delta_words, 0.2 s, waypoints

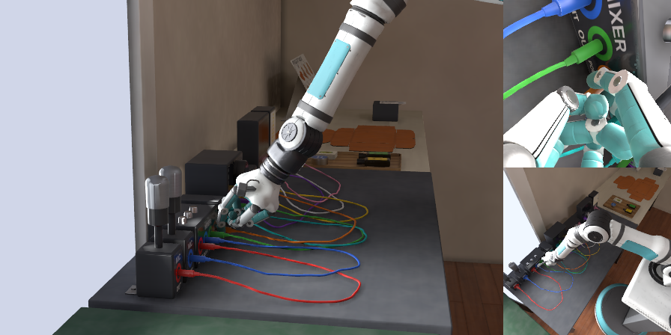R -49 481 1583, -59 80 10, -8 -18 98, 23, tips 0 18 126, 12 -3 147, 12 19 151, 15 -10 103, 22 8 79. Base. Camera 519, 0 21 98, 100 0 0

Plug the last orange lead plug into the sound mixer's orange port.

R left 3 up 1 away 1 tipaway 0 open 13t500518468i507496499m507486495r497493490l498498515 B500500500
